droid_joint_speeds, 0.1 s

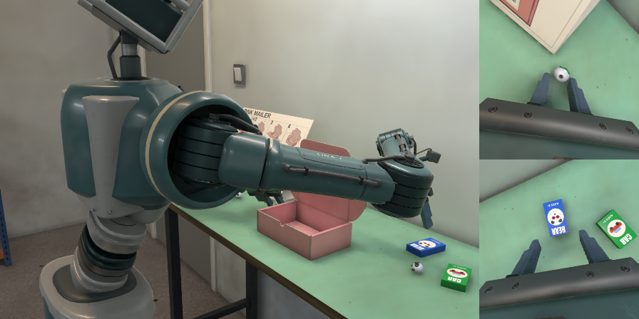R joints 75 34 -77 77 57 -77 53, 633 -218 102, 40 -8 -91, -18 -98 1, 67. L joints 73 43 -100 97 32 -65 102, 573 232 18, 61 17 -77, 42 -90 14, 31. Torso joints 377. Base. Camera -277 -779 504, 56 79 -25, 82 -58 -1

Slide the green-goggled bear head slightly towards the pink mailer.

[0.00, 0.00, 0.00, 0.00, 0.00, 0.00, 0.00, 0.39, 0.00, 0.00, 0.00, 0.00, 0.00, 0.00, 0.00, 0.72, 0.000, 0.000, 0.000, 0.00]
